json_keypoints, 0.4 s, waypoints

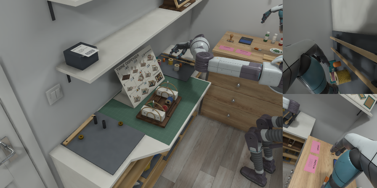R 433 -369 360, 0 0 -100, 100 0 0, 119, tips 21 -14 152, 30 130 154, 6 130 155. L 949 171 77, 10 85 -53, -99 12 1, 37, tips 21 -18 153, 22 -98 155, 9 -54 93. Base. Camera -103 1552 1034, 57 -53 -63, -69 -72 -1
{"right": {"points": [432.8, -369.6, 480.3, 363.5, -369.2, 360.1, 502.5, -369.1, 360.4], "thumb": [21.3, -13.6, 151.9], "index": [29.9, 129.6, 153.6], "middle": [5.8, 130.3, 154.5]}, "left": {"points": [937.8, 69.2, 139.9, 920.7, 174.0, 77.0, 977.7, 167.3, 76.6], "thumb": [21.1, -18.3, 153.1], "index": [21.7, -98.0, 154.6], "middle": [8.5, -54.1, 92.5]}, "base": [0.0, 0.0, 0.000]}

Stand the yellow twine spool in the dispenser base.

{"right": {"points": [432.4, -369.5, 480.3, 363.2, -369.1, 360.1, 502.2, -369.0, 360.4], "thumb": [21.2, -13.5, 151.9], "index": [30.0, 129.5, 153.6]}, "left": {"points": [940.5, 99.7, 96.8, 923.7, 204.3, 33.6, 980.9, 197.4, 33.2], "thumb": [21.2, -18.1, 153.1], "index": [21.6, -97.6, 154.6], "middle": [8.5, -54.1, 92.1]}, "base": [-0.2, 0.1, 0.000]}
